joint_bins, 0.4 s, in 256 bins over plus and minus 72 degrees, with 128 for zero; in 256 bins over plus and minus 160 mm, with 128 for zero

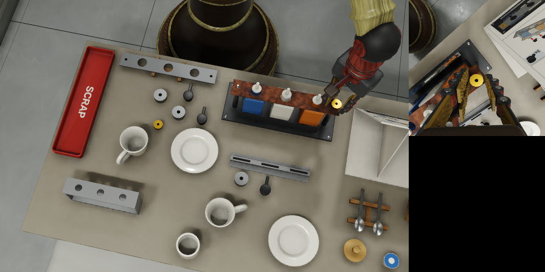R joints -59 34 24 75 0 48 -107, 383 579 154, 0 0 -100, 24 97 0, 29. Torso joints 255. Camera 965 582 1221, -29 -19 -94, -57 82 0

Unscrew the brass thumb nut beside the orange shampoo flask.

128 128 128 127 128 128 215 57 128
